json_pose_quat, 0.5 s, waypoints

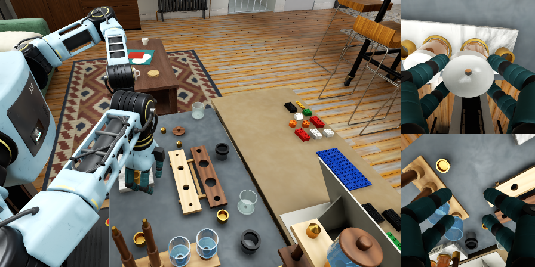R 382 -201 230, 0 0 -100, 50 87 0, 35, tips 19 -26 131, 19 26 131, -19 26 131, -19 -25 131. L 352 58 167, 0 0 -100, 8 -100 0, 42, tips 19 29 131, 19 -29 131, -19 -28 131, -19 28 131. Base. Camera 408 -603 731, 20 72 -67, 97 -25 2
{"right": {"position": [0.382, -0.201, 0.230], "rotation": [0.001, -0.257, -0.966, 0.000], "gripper": 0.035, "thumb": [0.019, -0.026, 0.131], "index": [0.019, 0.026, 0.131], "middle": [-0.019, 0.026, 0.131], "ring": [-0.019, -0.025, 0.131]}, "left": {"position": [0.352, 0.058, 0.167], "rotation": [0.000, -0.999, -0.042, -0.002], "gripper": 0.042, "thumb": [0.019, 0.029, 0.131], "index": [0.019, -0.029, 0.131], "middle": [-0.019, -0.028, 0.131], "ring": [-0.019, 0.028, 0.131]}, "base": [0.000, 0.000, 0.000]}

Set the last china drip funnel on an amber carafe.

{"right": {"position": [0.382, -0.202, 0.230], "thumb": [0.019, -0.025, 0.131], "ring": [-0.019, -0.026, 0.131]}, "left": {"position": [0.331, 0.040, 0.136], "rotation": [-0.002, -1.000, -0.029, 0.002], "gripper": 0.027, "thumb": [0.019, 0.022, 0.130], "index": [0.020, -0.018, 0.129], "middle": [-0.018, -0.019, 0.129], "ring": [-0.018, 0.018, 0.129]}}
